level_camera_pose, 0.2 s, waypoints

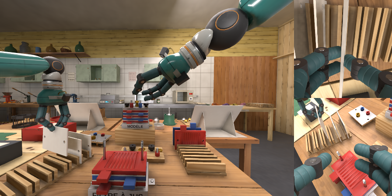R -15 -8 304, -74 53 42, 60 22 77, 30, tips 0 -24 145, 12 23 146, -12 23 146. L -363 123 383, 0 100 1, -35 1 -93, 0, tips 0 7 145, 12 -8 146, -12 -8 146. Base. Head 1 1. Camera 293, 0 3 100, 100 0 0
R496498326426553542560522577030t500500500i500500500m500500500 L409531346500600501465501407000t500500500i500500500m500500500 B500500500 E500500

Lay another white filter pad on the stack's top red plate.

R497498326426553542560522577030 Lt500479488i500517491m500517491 B504488513
